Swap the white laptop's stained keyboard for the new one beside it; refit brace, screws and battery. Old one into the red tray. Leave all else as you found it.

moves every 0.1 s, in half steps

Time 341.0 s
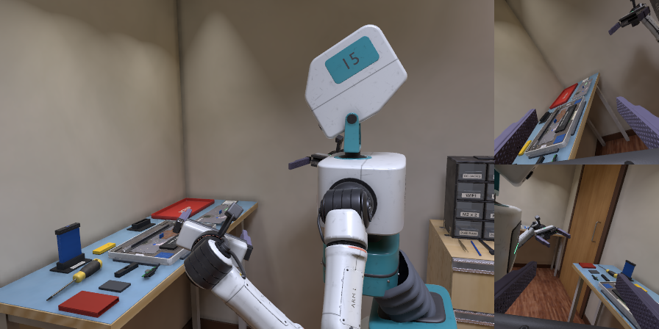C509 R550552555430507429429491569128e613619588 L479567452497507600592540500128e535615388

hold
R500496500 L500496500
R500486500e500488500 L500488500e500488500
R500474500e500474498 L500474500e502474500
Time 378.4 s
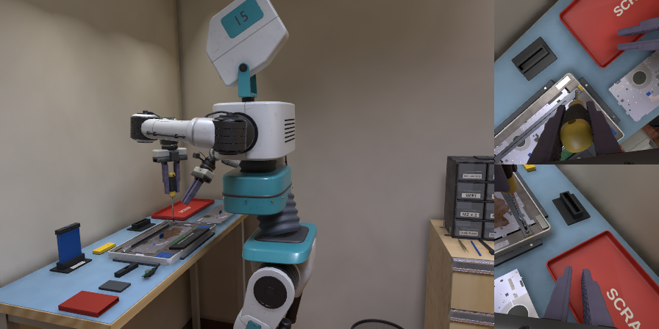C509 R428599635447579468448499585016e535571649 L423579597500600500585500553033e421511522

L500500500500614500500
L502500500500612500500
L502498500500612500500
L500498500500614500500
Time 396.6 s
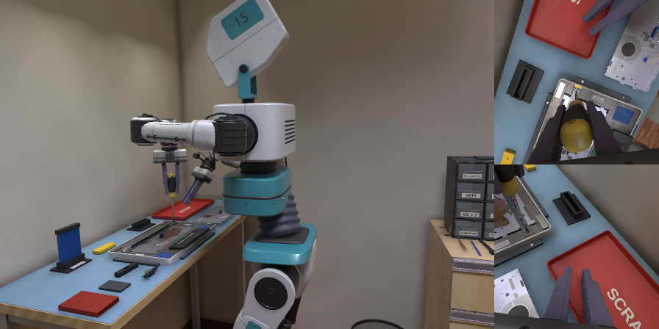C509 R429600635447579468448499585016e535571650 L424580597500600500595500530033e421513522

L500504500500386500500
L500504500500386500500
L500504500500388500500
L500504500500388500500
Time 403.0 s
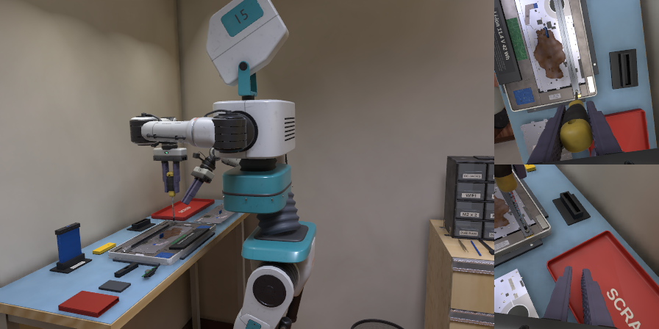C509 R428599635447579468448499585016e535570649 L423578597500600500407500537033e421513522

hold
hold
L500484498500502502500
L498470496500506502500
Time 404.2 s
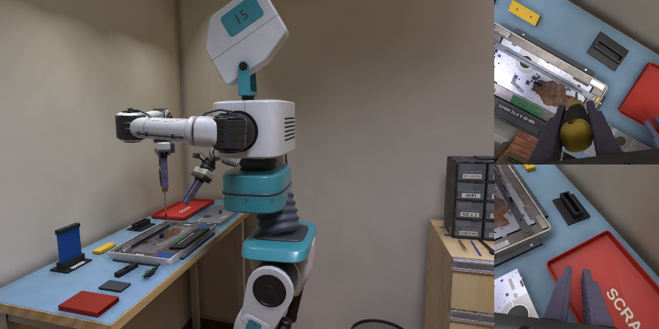C509 R428599635447579468448499585016e535570649 L419570583500600500477500597033e415509510

L481492449500600498500
L483496449498602498500
L483498447500604500500
L481500447500602500500
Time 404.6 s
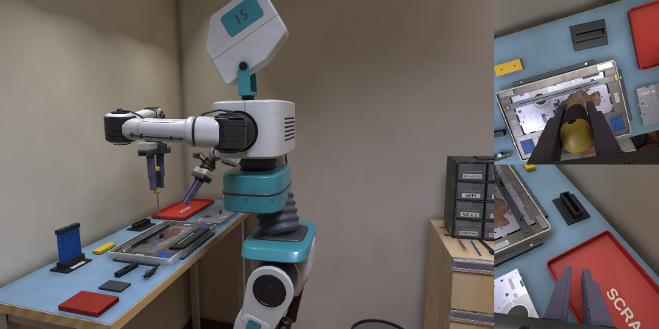C509 R428599635447579468448499585016e535570649 L414569571500600500553500585033e411510498

L481500447500602500500
L483500449500602500500
L483500449498602500500
L483500447498602500500
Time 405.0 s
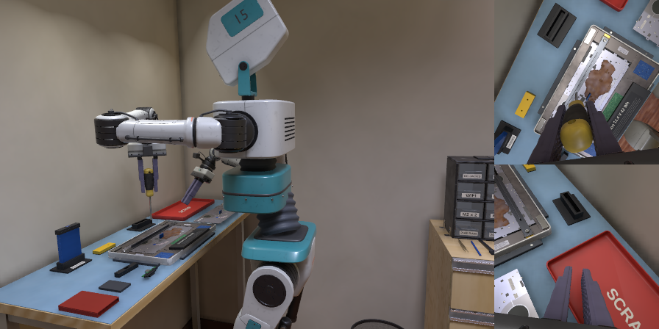C509 R428599635447579468448499585016e535570649 L410569559500600500597500523033e410511486

L483500447500602500500
L483500447500602500500
L481500447498604500500
L481498447498604500500
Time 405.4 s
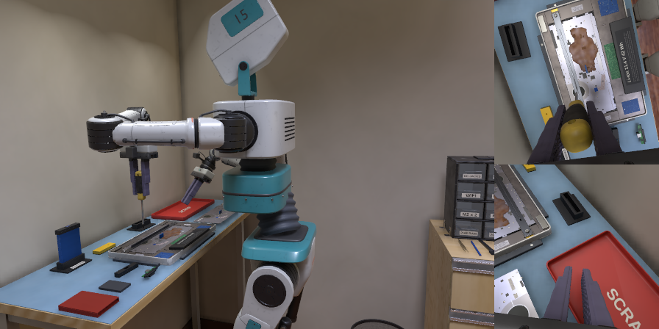C509 R428599635447579468448499585016e535570649 L406569547500600500585500447033e410512474

L483498447498602498500
L483500447500602498500
L481500449500602500500
L481500449498600500500
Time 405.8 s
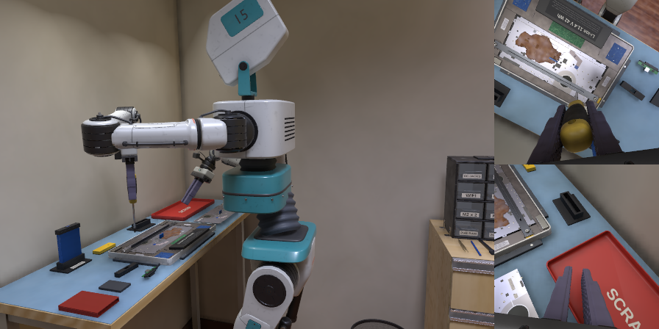C509 R428599635447579468448499585016e535570649 L402569536500600500523500403033e411514463

L483500453498594500500
L485500457500586500500
L488498463500576500500
L488500469500564500500
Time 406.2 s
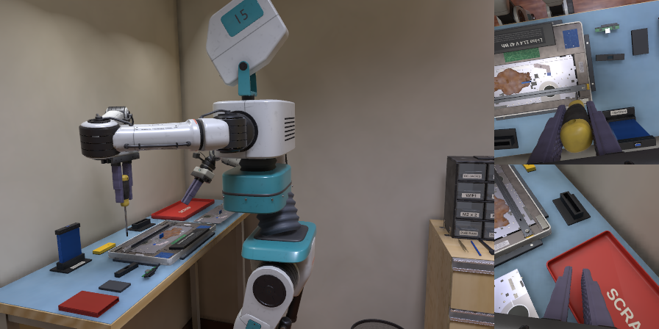C509 R428599635447579468448499585016e535570649 L399569527500600500462500408033e414515455

L490504475498550500500
L493510480498538500500
L497522488500524500500
L498528494500510500500
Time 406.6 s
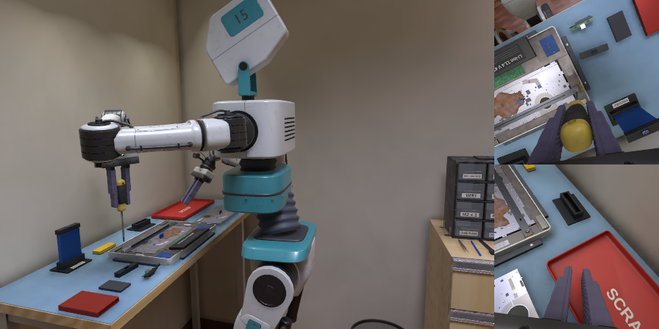C509 R428599635447579468448499585016e535570649 L398573523500600500440500420033e415516451

L500518498
hold
hold
hold
L498512502502502500500
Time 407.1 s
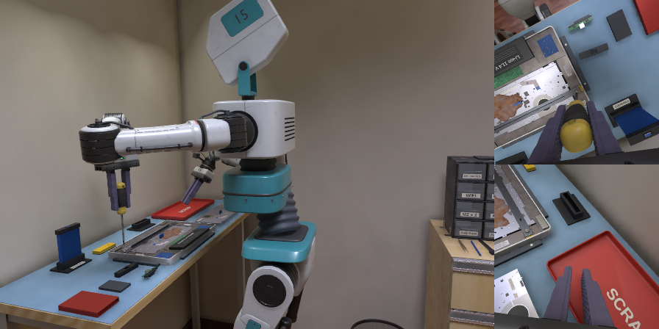C509 R428599635447579468448499585016e535570649 L398574523500600499440500420033e416517451

L498524502
L500526500e502502496
L500518500
L500514502
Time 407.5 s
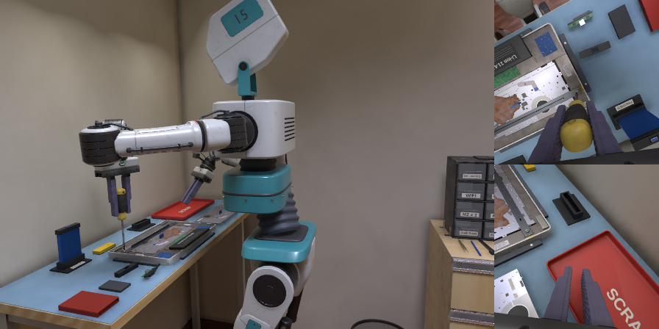C509 R428599635447579468448499585016e535570649 L398579523500600500439500421033e416518450

L500512500500492500500
L500508500500452500500
L500506500500408500500
L502504500500390500500
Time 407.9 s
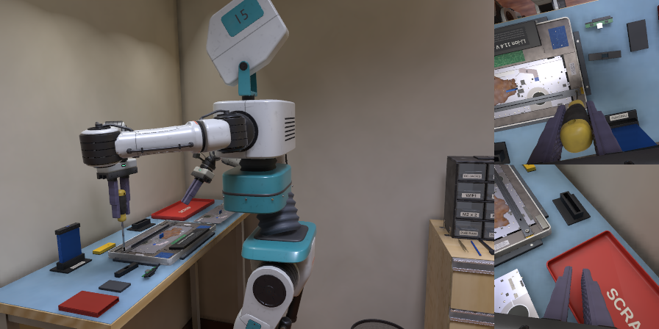C509 R428599635447579468448499585016e535570649 L398580523500600500471500404033e416519450

L502504502500386500500
L500504502500384500500
L500504500502384500500
L500504500502384500500
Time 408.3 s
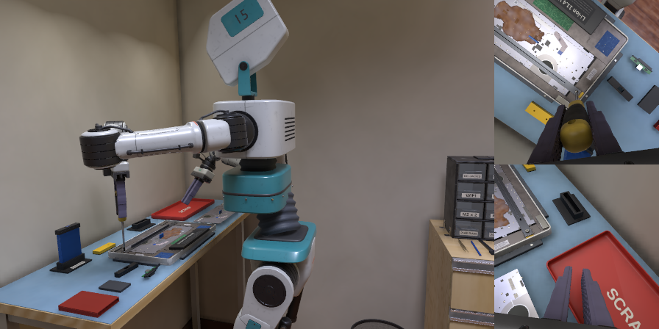C509 R428599635447579468448499585016e535570649 L398580523500600499555500416033e416520451

L500504502502384500500
L500504502502386500500e502500496
L500504502502386500500
L500504502502384500500
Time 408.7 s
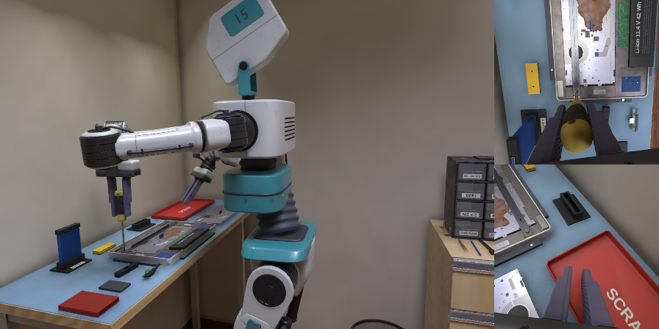C509 R428599635447579468448499585016e535570649 L398580523500600499599500488033e416520451

L500506502502384500500
L500506502502384500500
L500506502502384502500
L500506502502386502500e502502496
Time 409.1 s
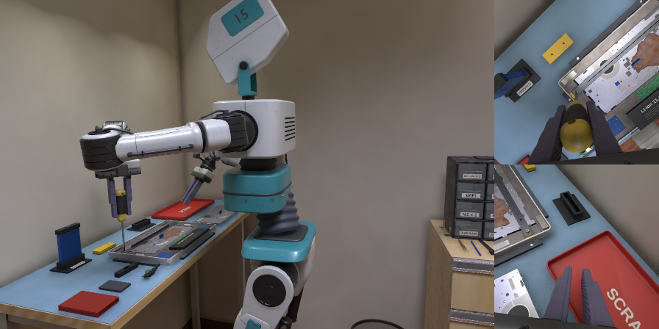C509 R429599635447579468448499585016e535570649 L398580523500600499572500569033e416521451

L498506500502386500500
L498506500502384500500
L498506500502384500500
L500506500500384502500
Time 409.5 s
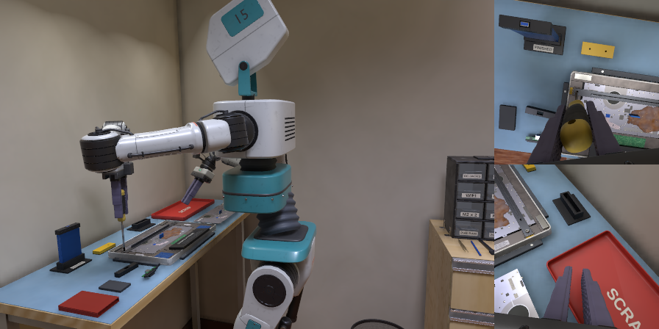C509 R429599635447579468448499585016e535570649 L398580523500600500493500600033e416522451

L500506500500384502500e500498500
L500506500500386500500
L498506498502386500500
L500506498500384500500
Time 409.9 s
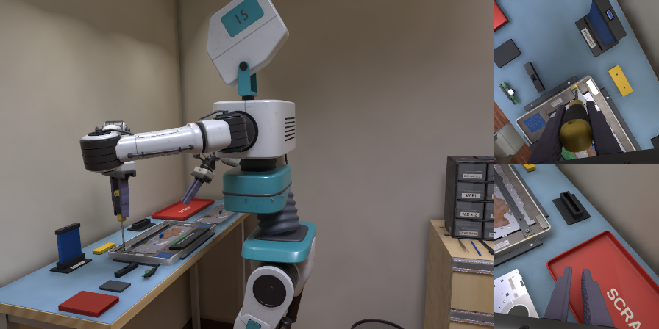C509 R429599635447579468448499585016e535570649 L398580523500600500419500559033e416522451

L500506498500392500500
L500506500500432500500
hold
hold
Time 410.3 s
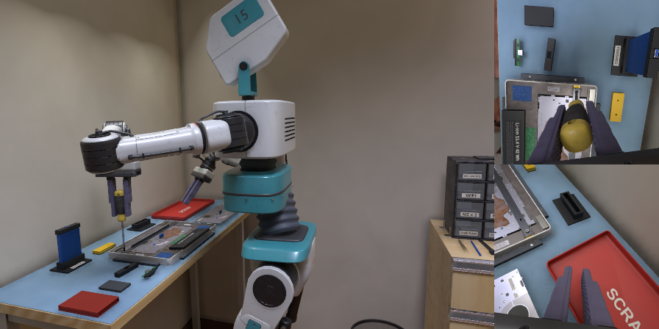C509 R429599635447579468448499585016e535570649 L398580523500600500401500511033e416523451

hold
L500498498
L500490498500508500500
L500490500500548500500
L500494502500590500500
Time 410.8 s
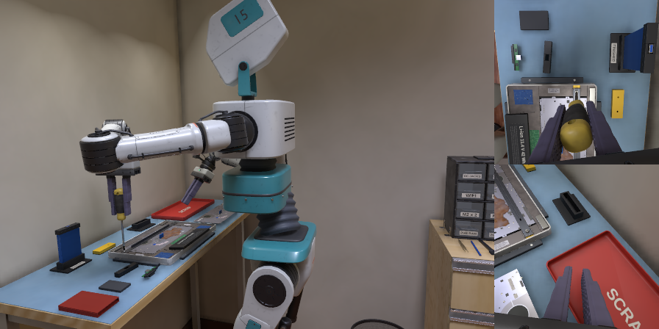C509 R428599635447579468448499585016e535570649 L398579523500600500404500527033e416522450

L500498500500608500500
L500500500500612500500
L500500500500614500500
L500500500500614502500e500488498
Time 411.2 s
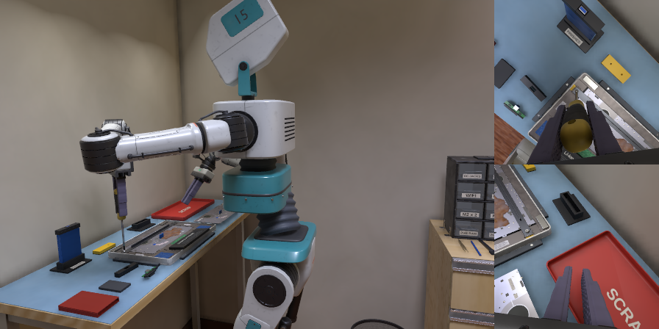C509 R428599635447579468448499585016e535570649 L398579523500600500457500590033e416522451

L500500500500612502500
L500498500500612500500
L500500500500614500500
L500500502500614500500
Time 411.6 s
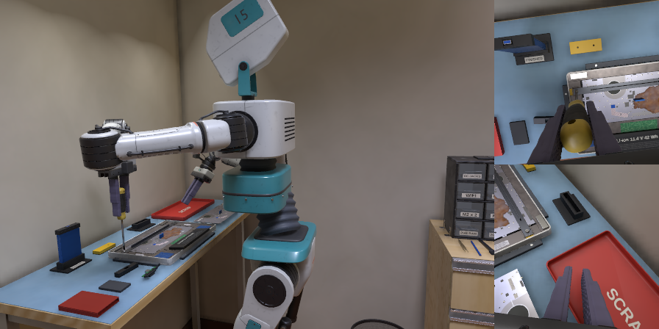C509 R428599635447579468448499585016e535570649 L398579523500600500530500595033e416520450

L500500500500612500500
L500500500500612500500
L500500500500614500500
L502500500500614500500
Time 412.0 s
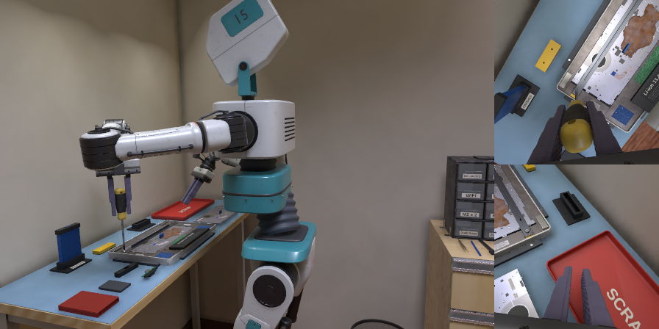C509 R428599635447579468448499585016e535570649 L398579523500600500596500528033e416521450

L502498500500612500500
L500498500500612500500
L498500500500614500500e500490498
L500500500500614500500
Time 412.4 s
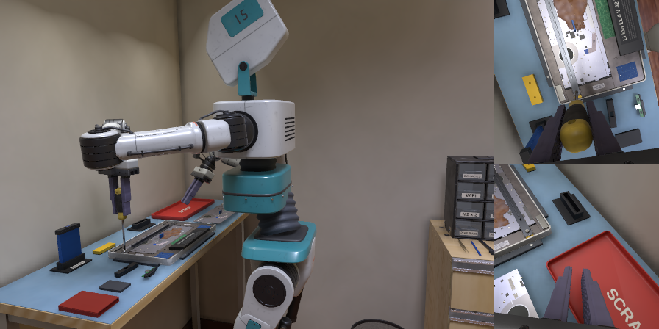C509 R428599635447579468448499585016e535570649 L398579523500600500583500445033e416520450

L500500498500614500500
L500500500500614500500
L500500500500612500500
L500500500500604500500
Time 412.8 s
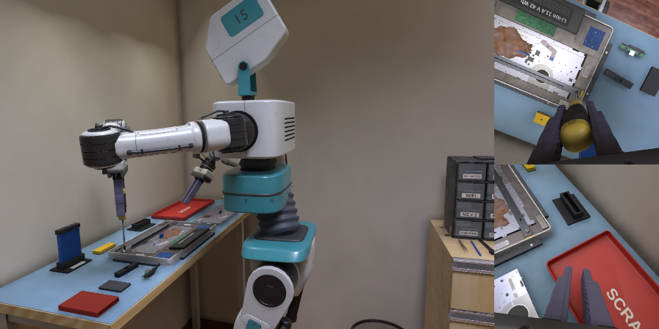C509 R428599635447579468448499585016e535570649 L398579523501600500512500401033e416520450

L500506500500566502500
L500512500500514502500
L500508500500454500500
L500504500500410498500
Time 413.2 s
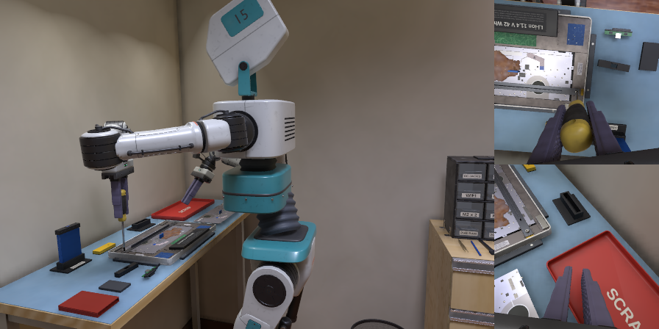C509 R428599635447579468448499585016e535570649 L398580523499600500490500400033e416520450

L500504500500390498500
L502504500500386500500e500498500
L502504500500386500500
L500504500500386500500
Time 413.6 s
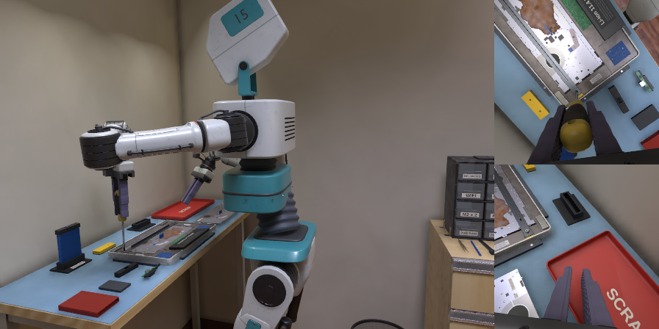C509 R428599635447579468448499585016e535570649 L398580523499600500566500425033e416520450

L500504500500386498500
L500504500500386500500
L502504500500386500500
L500504500500386500500
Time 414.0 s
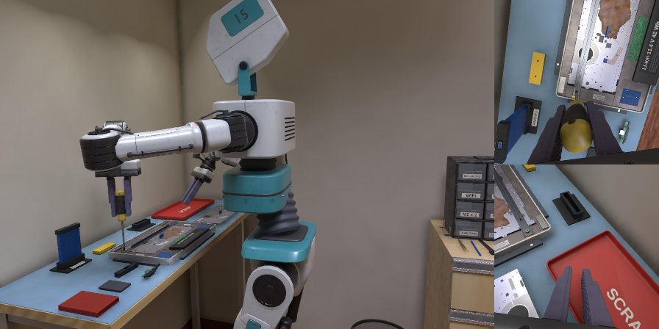C509 R429599635447579468448499585016e535570649 L398580523500600499599500513033e416521451

L500504500502386500500
L500504500502386500500e502500496
L500504500500386500500
L500504500500384500500
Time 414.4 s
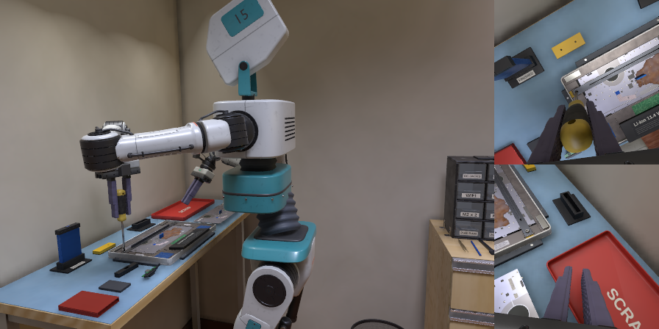C509 R429599635447579468448499585016e535570649 L398580523500600500554500584033e416522451

L500504500500384500500
L500504500500386500500
L500504500500386500500
L500504500500386500500
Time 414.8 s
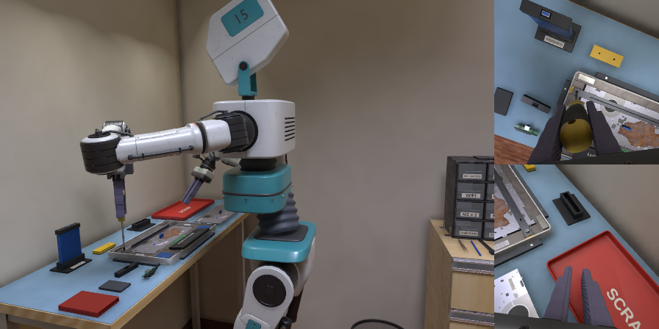C509 R428599635447579468448499585016e535570649 L398580523500600500470500595033e416523451

L500504500500386500500e500498500
L500504500500386500500
L500504498500386500500
L500504498500394500500
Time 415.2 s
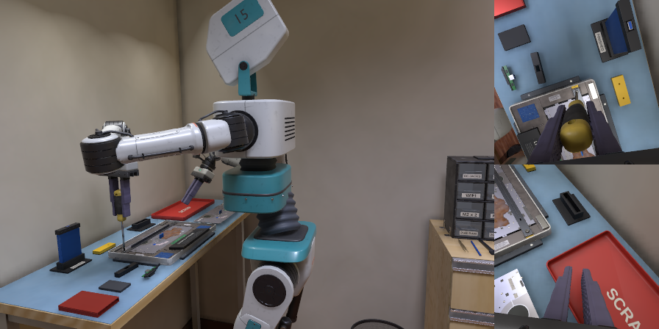C509 R428599635447579468448499585016e535570649 L398580523500600500408500539033e416523451

L500504498500434500500
L500504500500476500500
hold
hold
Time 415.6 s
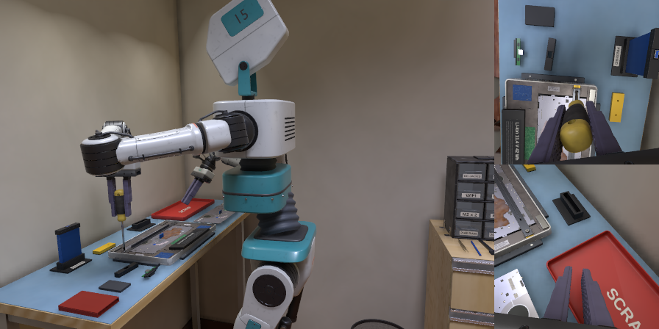C509 R428599635447579468448499585016e535570649 L398580523500600500401500510033e416524451

L500496498
L500490498500508500500
L500490500500548500500
L500496500500592500500
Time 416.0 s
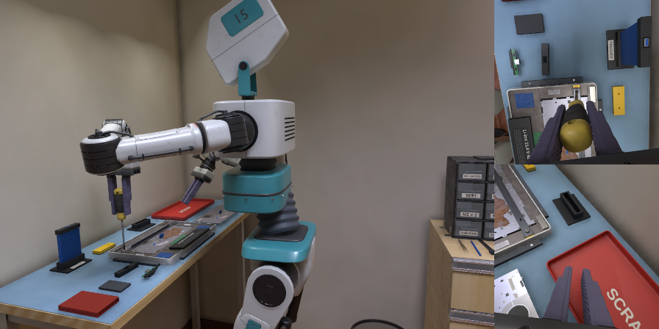C509 R428599635447579468448499585016e535570649 L398579523500600500407500536033e416523451

L500500500500610500500
L500500500500612500500
L500498500500612500500
L500498500500614500500
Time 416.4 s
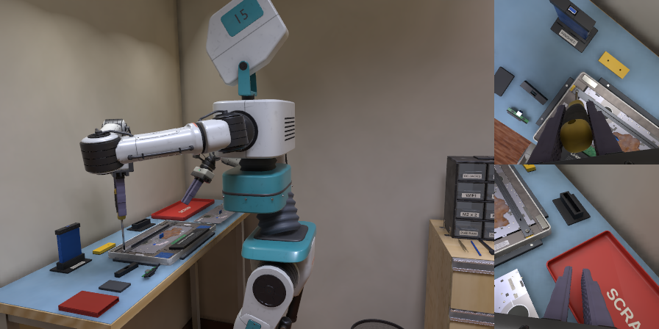C509 R428599635447579468448499585016e535570649 L398579523500600500466500594033e416523451

L500500500500614500500e500492498
L500500502500612500500
L500500502502612500500
L500500500502614500500
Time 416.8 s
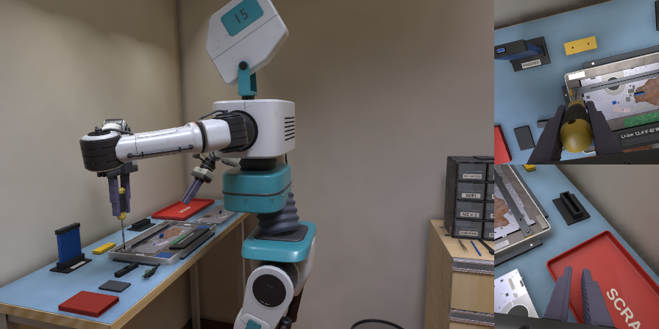C509 R428599635447579468448499585016e535570649 L398579523500600500550500587033e416522451

L500500498500614500500
L500500500500612500500
L500500502500612500500
L500498500500614500500
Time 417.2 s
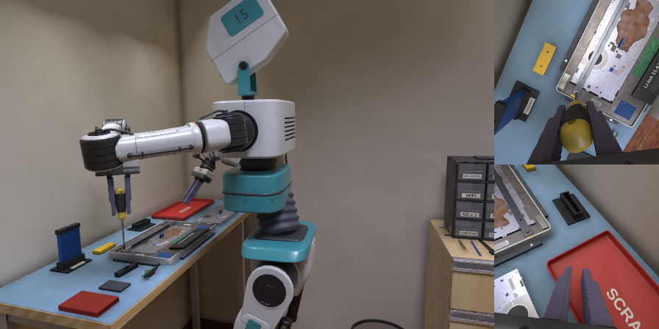C509 R428599635447579468448499585016e535570649 L398579523500600500598500518033e416521451

L502498500500614500500e500492498
L502500500500614500500
L500500500500614500500
L500500500500612500500
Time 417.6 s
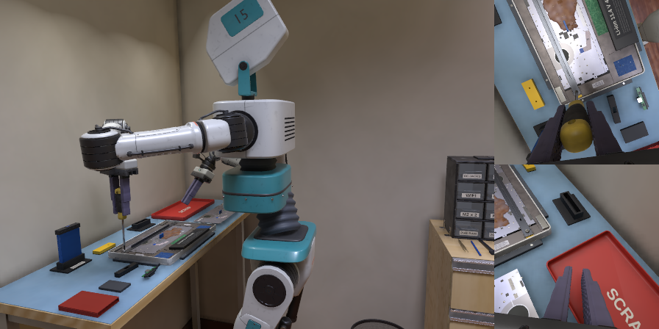C509 R428599635447579468448499585016e535570649 L398579523500600500577500436033e416520451

L500500498500612500500
L500500498500614500500
L500498500500614500500
L500500500500606500500
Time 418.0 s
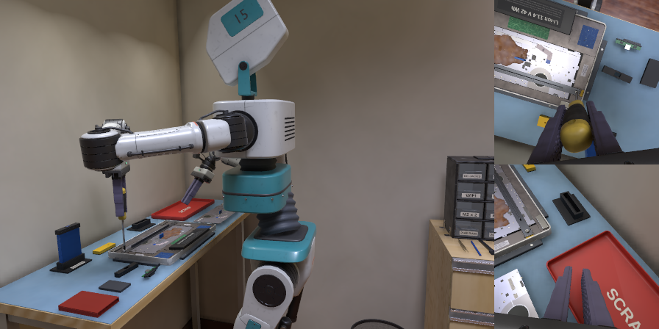C509 R428599635447579468448499585016e535570649 L398579523500600500501500400033e416520450

L500506500498564500500
L500512500498514500500
L500510500500456500500e500498500
L500504500500408500500
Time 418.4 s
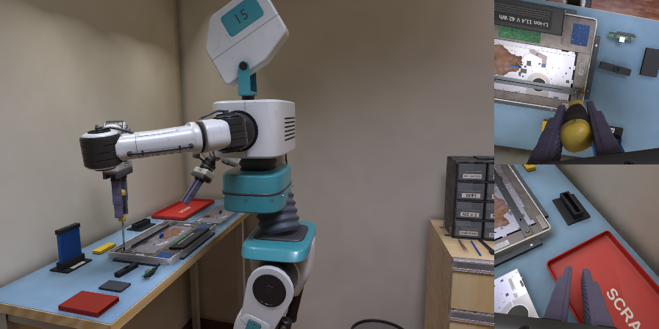C509 R428599635447579468448499585016e535570649 L398580523500600500508500400033e416521450

L500504500500388500500
L500504500500386500500
L500504500500386500500
L500504500500386500500
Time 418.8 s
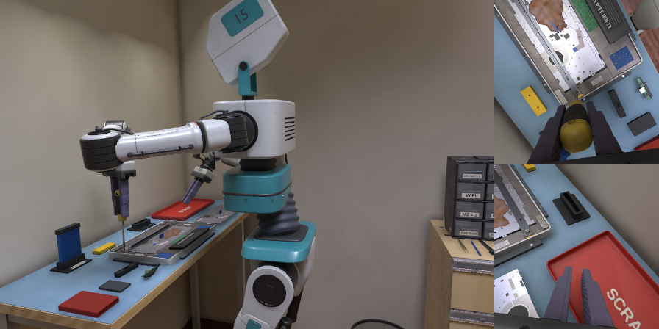C509 R428599635447579468448499585016e535570649 L398580523500600499581500441033e416521451

L500504500500384500500
L500504500502384500500e502500496
L500504500502384500500
L500504500500384500500
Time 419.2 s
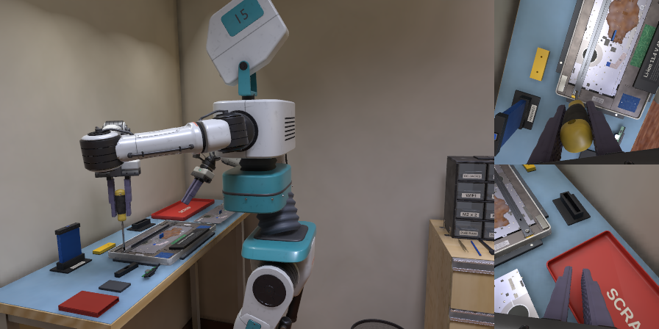C509 R428599635447579468448499585016e535570649 L398580523500600500597500524033e416521451

L500504500500386500500
L500504500500386500500
L500504500500384500500
L500504500500384500500
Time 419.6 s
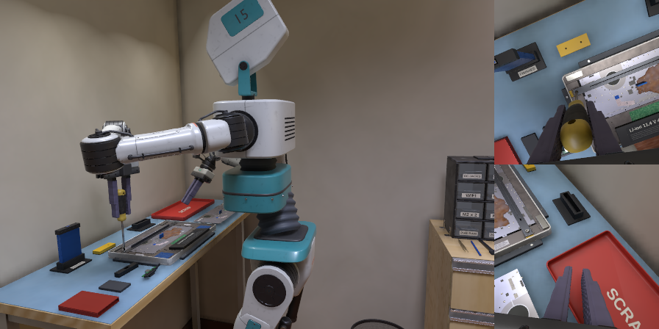C509 R429599635447579468448499585016e535570649 L398580523500600500545500590033e416523451

L500504500500386500500
L500504500500386500500e502500494
L500504500500384500500
L500504500500384500500
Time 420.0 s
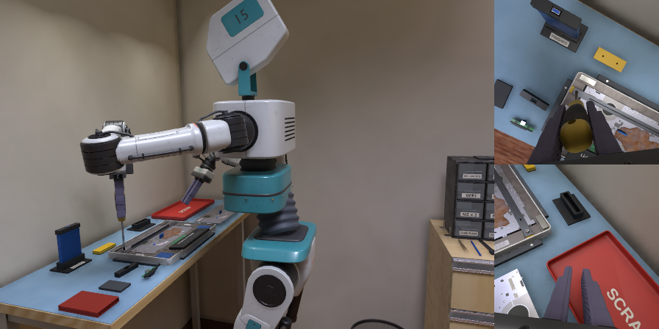C509 R428599635447579468448499585016e535570649 L398580523500600500461500592033e416523451

L500504500500384500500
L500504498500384500500
L500504498500386500500
L500504498500394500500
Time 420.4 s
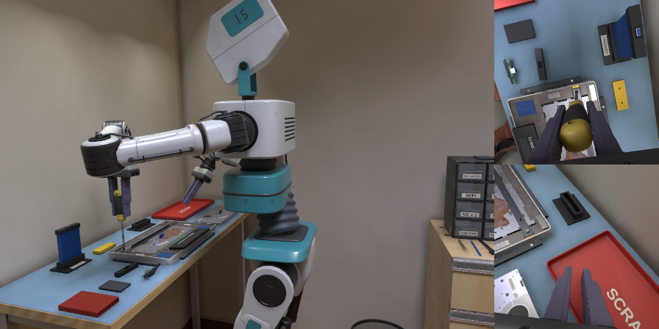C509 R428599635447579468448499585016e535570649 L398580523500600500405500530033e416524451

L500504500500432500500
hold
hold
L500504498500498500500
hold
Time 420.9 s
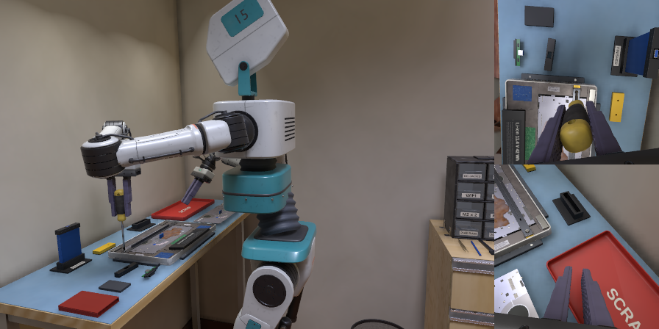C509 R428599635447579468448499585016e535570649 L398580523500600500401500511033e416525451

L500502500
L500496500
L500490500500508500500
L500490500500548500500
